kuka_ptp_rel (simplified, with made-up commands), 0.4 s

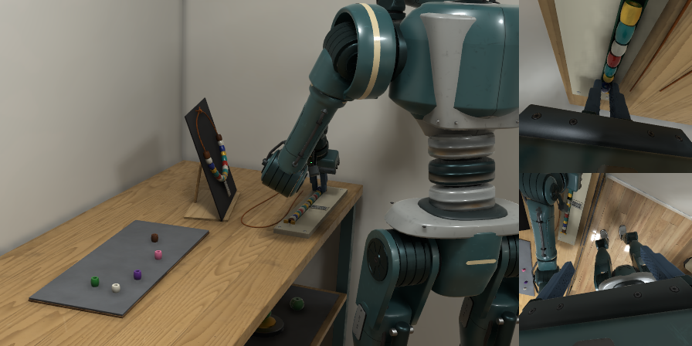R joints 97 4 -73 110 103 -104 108, 284 49 361, 0 0 -100, 0 -100 0, 110. L joints 20 18 -31 93 28 -74 -4, 506 112 33, 37 -26 -89, 57 82 0, 15. Torso joints 495. Base. Camera -1216 732 601, 93 -24 -28, -24 -97 4

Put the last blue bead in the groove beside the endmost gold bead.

L: PTP_REL {A1 -2.42, A2 1.77, A3 0.57, A4 2.80, A5 0.29, A6 -0.09, A7 0.40}
L: GRIP(12.6)
